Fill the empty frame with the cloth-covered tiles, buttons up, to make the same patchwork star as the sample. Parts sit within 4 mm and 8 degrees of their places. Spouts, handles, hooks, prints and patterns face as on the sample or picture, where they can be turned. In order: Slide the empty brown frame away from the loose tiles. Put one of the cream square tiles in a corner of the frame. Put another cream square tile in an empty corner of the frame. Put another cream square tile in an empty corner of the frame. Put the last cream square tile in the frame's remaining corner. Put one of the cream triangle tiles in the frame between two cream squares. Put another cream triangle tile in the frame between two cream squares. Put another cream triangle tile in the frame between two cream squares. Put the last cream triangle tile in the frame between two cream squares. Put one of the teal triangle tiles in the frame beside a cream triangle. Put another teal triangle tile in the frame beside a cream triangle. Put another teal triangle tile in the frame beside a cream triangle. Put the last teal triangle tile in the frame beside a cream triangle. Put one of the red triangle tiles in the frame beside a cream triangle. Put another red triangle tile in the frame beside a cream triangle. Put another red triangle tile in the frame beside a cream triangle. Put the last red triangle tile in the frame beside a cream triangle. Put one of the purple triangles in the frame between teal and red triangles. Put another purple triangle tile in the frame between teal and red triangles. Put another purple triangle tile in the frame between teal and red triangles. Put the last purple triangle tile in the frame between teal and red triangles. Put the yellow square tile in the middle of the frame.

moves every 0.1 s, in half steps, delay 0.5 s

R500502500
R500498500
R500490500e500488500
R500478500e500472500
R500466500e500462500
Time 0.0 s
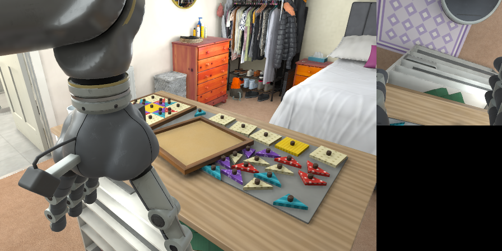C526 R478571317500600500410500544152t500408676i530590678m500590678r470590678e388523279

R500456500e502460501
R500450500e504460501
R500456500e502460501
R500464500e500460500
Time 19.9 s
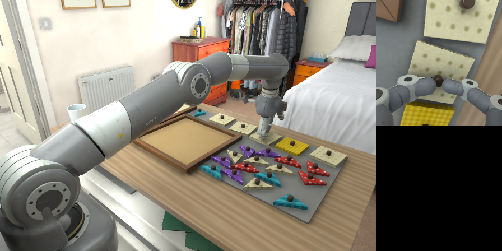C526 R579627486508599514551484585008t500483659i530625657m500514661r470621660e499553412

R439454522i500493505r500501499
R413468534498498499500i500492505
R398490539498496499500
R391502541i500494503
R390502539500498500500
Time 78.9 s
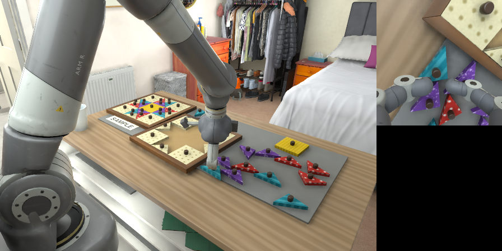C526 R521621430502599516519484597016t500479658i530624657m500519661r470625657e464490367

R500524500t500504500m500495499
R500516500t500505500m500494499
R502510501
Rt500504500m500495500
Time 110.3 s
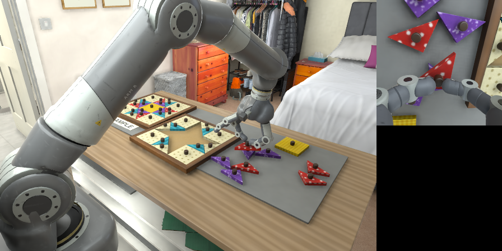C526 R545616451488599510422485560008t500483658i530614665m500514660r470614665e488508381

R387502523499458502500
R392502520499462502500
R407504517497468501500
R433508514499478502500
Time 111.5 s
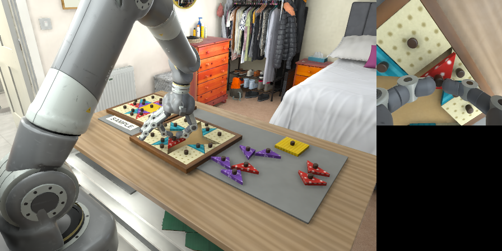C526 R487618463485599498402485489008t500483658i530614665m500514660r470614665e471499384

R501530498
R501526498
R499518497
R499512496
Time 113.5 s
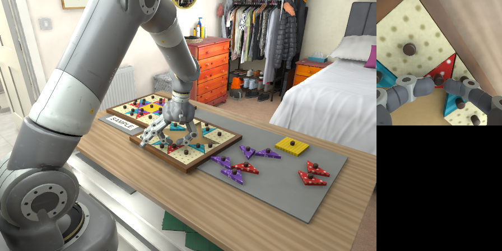C526 R488623462485599499401485492014t500480658i530614665m500517660r470614665e472499385

R610504449500540500500r500505496
R610502449500538500500r500504496
R610502451501538498500i500501499r500501499
R603506452501534498500
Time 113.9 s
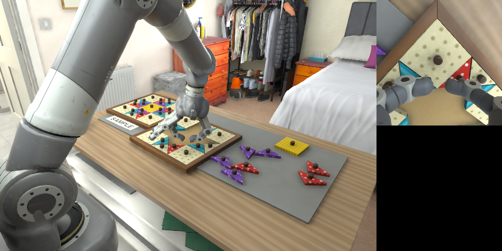C526 R502618455485599501401485508015t500479658i530622659m500518661r470619662e474498380

R590508458500528500500
R564516470500520500500
R538520484499512497500
R515512495
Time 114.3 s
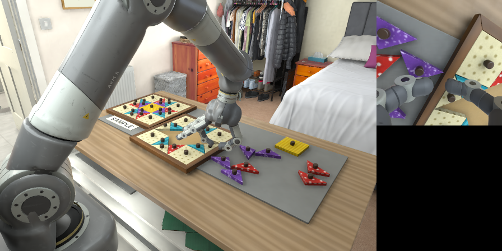C526 R527618444485599506409484537015t500479658i530623658m500518661r470624658e481501375

hold
hold
hold
R498514499500502500500
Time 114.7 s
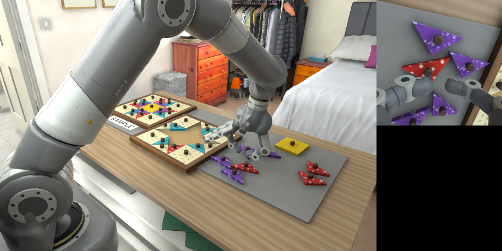C526 R547620434486599509420484557015t500479658i530623658m500518661r470625657e489506373

R498526499
R498530499
R500526500t500504500m500495500
R500518500t500505500
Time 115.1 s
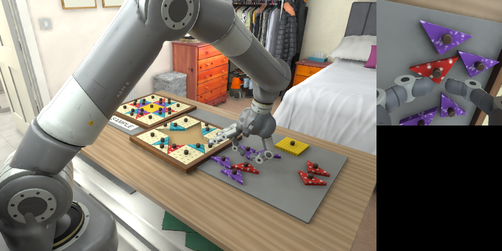C526 R548621434488599509420485558015t500479658i530623658m500518661r470625657e489506373

Rt500505500m500494500
R500504500t500504500m500494499
Rt500500499i500501499m500498498r500499501
Ri500499501m500497498r500497503
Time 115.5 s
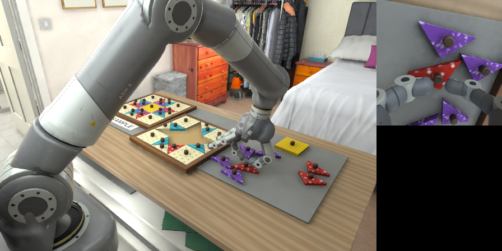C526 R548626434487599509421485559014t500480658i530623658m500518661r470625657e491508374

R500502500i500498502r500496504
R501486498i500497502r500496504
R497468501
R482454515502502501500
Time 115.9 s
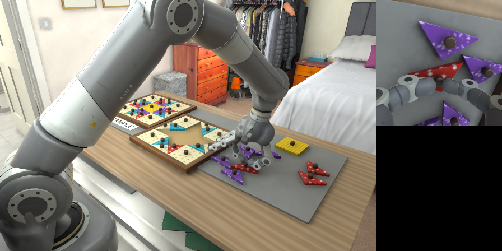C526 R548627434488599509421485559008t500483659i530623658m500514661r470625657e492508374

R462452533500506500500i500496503m500498499r500499501
R438470552500508500500
R420490567500510500500
R414500573500512500500
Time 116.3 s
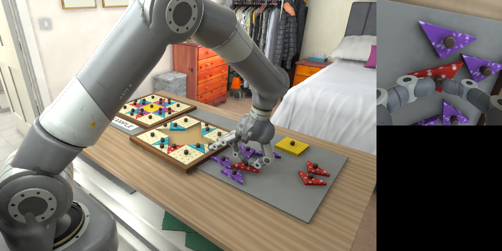C526 R548625434488599509421485559008t500482658i530620661m500513660r470621660e491508374

R414502573499514502500
R416502574499514502500
R416502574500514500500
R414502571502514501500
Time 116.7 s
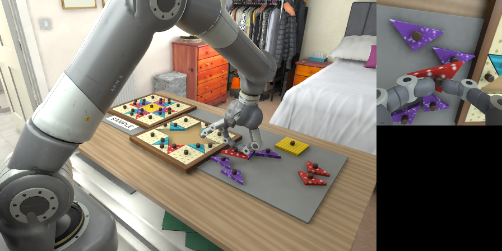C526 R538616443488599510423484562008t500482658i530616664m500513660r470619662e484503375

R414502571502514501500
R416502572500514500500e461498537
R414502573500514500500
R414502573502514501500
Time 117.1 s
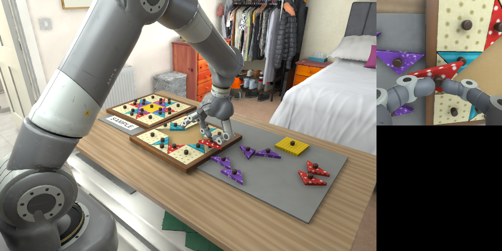C526 R517616461489599511432485571008t500482658i530616664m500513660r470619662e475500383

R417502570502512501500
R424502564500510500500
R432504558500508500500
R451508542502506501500
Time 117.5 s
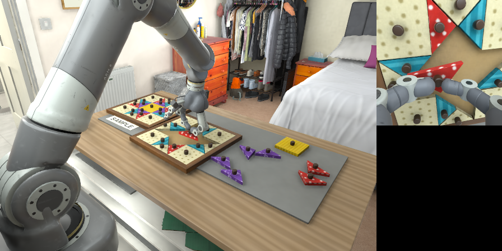C526 R497616478490599512440485579008t500482658i530616664m500513660r470619662e467501391

R472510524502504501500
R490508511
R497504503
hold
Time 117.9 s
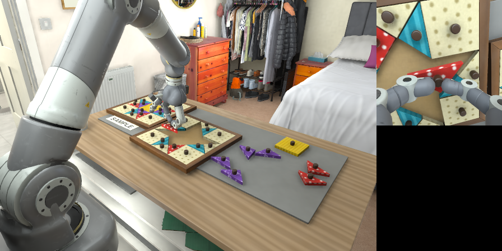C526 R480617492491599512447485584008t500482658i530616664m500513660r470619662e462503400

hold
hold
hold
R500516500500502500500
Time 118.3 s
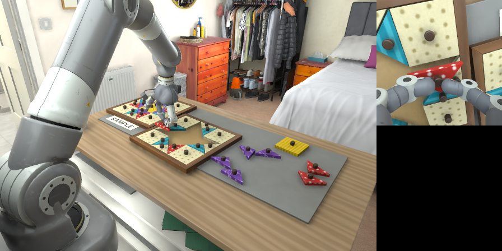C526 R476618496492599513449485585008t500482658i530616664m500513660r470619662e460504402

R500530500
R502532501
R500526500
R496518499
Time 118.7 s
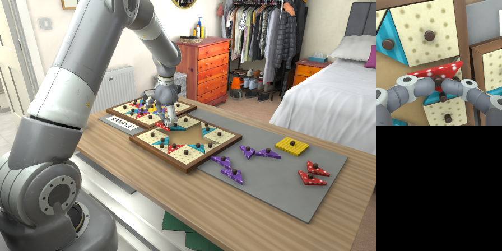C526 R476618496491599513449484584008t500482658i530616664m500513660r470619662e460504402

R494512500
R496508501
R497508501
hold
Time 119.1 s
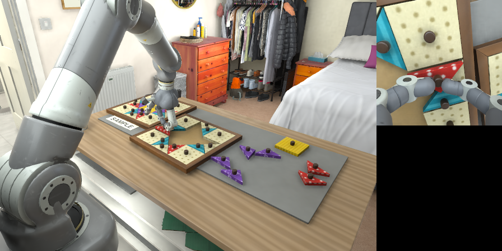C526 R476624496492599513450484585008t500482658i530616664m500513660r470619662e461506404

hold
hold
Rm500499500
Rt500501500m500499500
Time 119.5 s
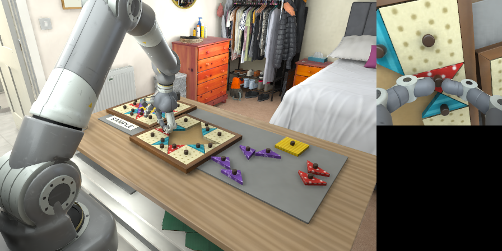C526 R475626496492599513450484585008t500482658i530616664m500513660r470619662e461507405

Rt500498500m500502500
R501498498t500497500m500503500
R503482499500502500500t500496500m500504500
R510466495500506500500t500498500i500504497m500504500r500503498
R540466478500516500500i500506495r500504496
R573476463500528500500i500507494r500505496
R594488451500536500500i500506495r500505496
R604498449500540500500
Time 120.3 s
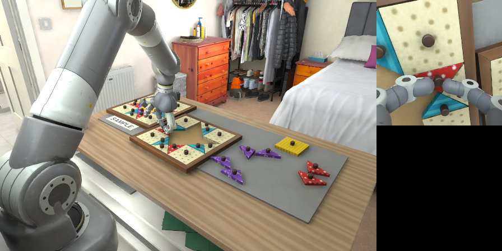C526 R476625496492599513450484585012t500480658i530616664m500515660r470619662e461507405

R605502447500542500500
R607504445500546500500
R607502447500548500500
R605502447500546500500
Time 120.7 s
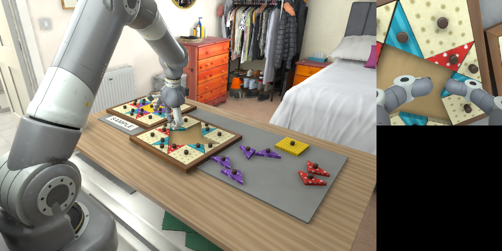C526 R490618489495599515468484593016t500479658i530622659m500518660r470621660e462502398

R605502447500548500500
R605502447498550499500
R605502447498550499500
R604502449501550498500
